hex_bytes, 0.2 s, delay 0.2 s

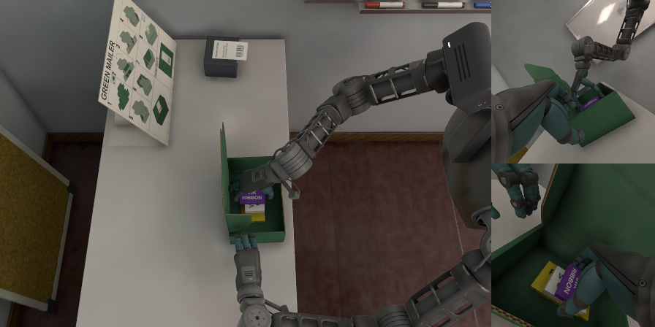R 19 1314 541, 0 100 1, -100 0 -4, 85, tips 15 -3 124, 21 96 125, 4 98 125, -13 96 122. L 7 1274 370, -9 77 63, 7 64 -77, 49, tips 15 -15 124, 21 -79 125, 4 -79 125, -13 -80 122. Base. Camera 2147, 0 90 44, 100 0 0

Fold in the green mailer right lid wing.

7887986A97D38147C71FA80080080080080080080A7EC7FF8008008008008008008008008007B8800800800800800800800800800800800800800800800
